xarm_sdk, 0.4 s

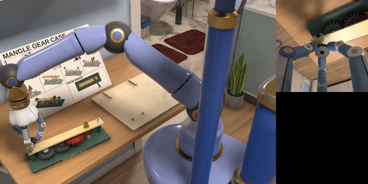R 436 421 104, -1 -1 -100, -86 -51 2, 24, tips 0 -19 146, 17 10 146, -18 11 146. Base. Camera -393 658 843, 62 -53 -58, -66 -75 -1
arm.set_servo_cartesian([435.7, 420.8, 103.7, 179.0, -0.2, -59.6])
arm.set_gripper_position(142)
arm.move_thumb(0.0, -18.9, 146.1)
arm.move_index(16.9, 10.1, 146.3)
arm.move_middle(-18.1, 10.6, 146.0)
base.move(0.0, 0.0, 0.0)

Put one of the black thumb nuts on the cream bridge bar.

arm.set_servo_cartesian([435.5, 428.1, 104.3, 179.5, -0.1, -58.6])
arm.set_gripper_position(55)
arm.move_thumb(0.0, -9.2, 141.9)
arm.move_index(4.3, 2.9, 140.1)
arm.move_middle(-5.0, 2.8, 139.5)
base.move(0.1, 0.1, 0.0)
